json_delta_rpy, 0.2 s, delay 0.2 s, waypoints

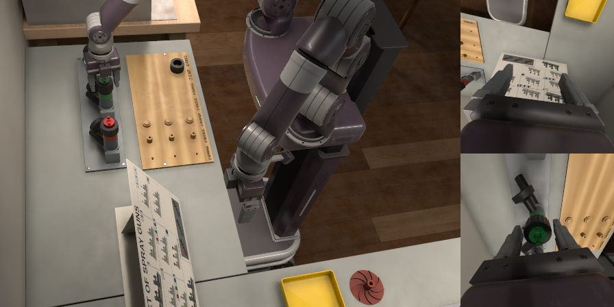R 547 -182 159, 0 0 -100, -99 -16 0, 62. L 283 365 358, 0 0 -100, 0 100 0, 94. Base. Camera 563 840 1315, -25 -51 -82, -96 22 15

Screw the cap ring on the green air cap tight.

{"right": {"position": {"x": -0.3, "y": -0.8, "z": 0.3}, "rotation": {"roll": 0.0, "pitch": 0.1, "yaw": 14.2}, "grip": 0.48}, "left": {"position": {"x": 0.3, "y": -0.1, "z": -0.1}, "rotation": {"roll": -0.2, "pitch": 0.0, "yaw": 0.0}}, "base": {"forward": -0.2, "left": -0.2, "turn_left": 0.0}}
